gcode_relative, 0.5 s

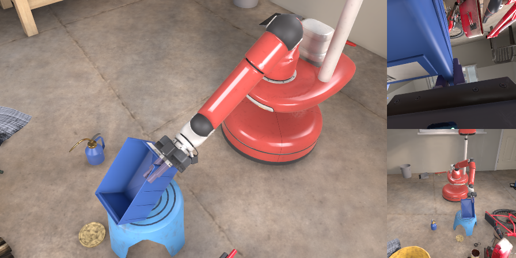R 785 126 425, 91 0 -40, 0 100 0, 9. Camera 1078 640 1252, -46 -51 -73, -77 64 3

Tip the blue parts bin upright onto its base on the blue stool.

G91 G1 X-40.0 Y2.9 Z-30.7 A0.0 B-21.4 C0.0 S0.0
